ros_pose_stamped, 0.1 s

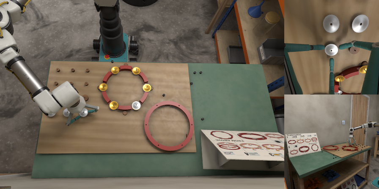R 650 -93 16, 0 0 -100, -87 49 0, 49, tips 0 -31 170, 27 16 170, -27 16 170. Base. Camera 898 151 1020, -33 5 -94, 0 100 6
pose: {position: {x: 0.6505, y: -0.0927, z: 0.0158}, orientation: {x: 0.504, y: -0.863, z: -0.001, w: 0.000}}
gripper: {position: 0.0495}
thumb: {thumb_x: 0.0000, thumb_y: -0.0309, thumb_z: 0.1699}
index: {index_x: 0.0271, index_y: 0.0157, index_z: 0.1701}
middle: {middle_x: -0.0269, middle_y: 0.0157, middle_z: 0.1699}
base: {forward: 0.0000, left: 0.0000, turn_left: 0.000}

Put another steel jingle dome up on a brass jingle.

pose: {position: {x: 0.6515, y: -0.0921, z: 0.0031}, orientation: {x: 0.504, y: -0.864, z: -0.001, w: 0.000}}
gripper: {position: 0.0497}
thumb: {thumb_x: 0.0000, thumb_y: -0.0306, thumb_z: 0.1699}
index: {index_x: 0.0273, index_y: 0.0159, index_z: 0.1702}
middle: {middle_x: -0.0269, middle_y: 0.0156, middle_z: 0.1700}
